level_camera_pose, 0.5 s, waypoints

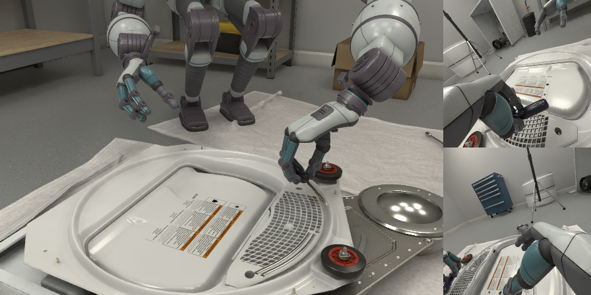R -161 324 970, 65 61 -46, -54 -7 -84, 91, tips 22 2 155, 34 114 155, 9 114 154. L 173 410 781, -8 100 5, 94 6 34, 17, tips 20 -37 153, 34 -74 154, 8 -76 154. Camera 600, 0 41 91, 100 0 0
R460581493565561454446493416091t500500500i500500500m500500500 L543603445492600505594506534017t500500500i500500500m500500500

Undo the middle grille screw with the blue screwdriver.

R477574480572563471468493406062t500511498i500479500m500479500 L544596449470595509571516568002t503477493i498511496m499512495
